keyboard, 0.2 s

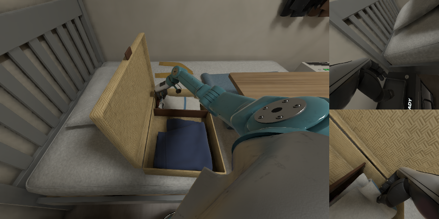R -26 552 604, -1 99 12, -100 -1 7, 3, tips 12 30 125, 21 47 125, 3 48 126. L -364 520 -151, -7 100 7, 74 10 -67, 39, tips 15 -20 124, 21 -73 125, 4 -74 126. Base. Head -48 48. Camera 632, 0 74 67, 100 0 0

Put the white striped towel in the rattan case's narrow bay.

R> f2 x3 thumb 0 -2 2 index 0 0 1
